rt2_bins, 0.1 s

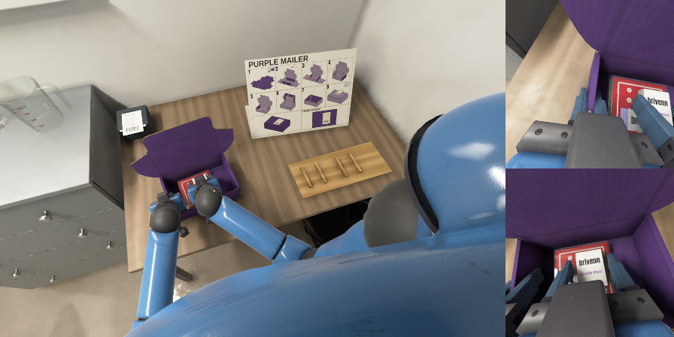R 521 -27 828, 70 1 -72, 1 -100 0, 65. L 519 94 816, 68 0 -74, 0 -100 0, 13. Base. Camera 91 -28 1599, 46 -21 -86, -42 -91 0

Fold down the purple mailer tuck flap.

0 125 127 139 126 127 132 80 128 128 128 128 128 128 228 128 128 128
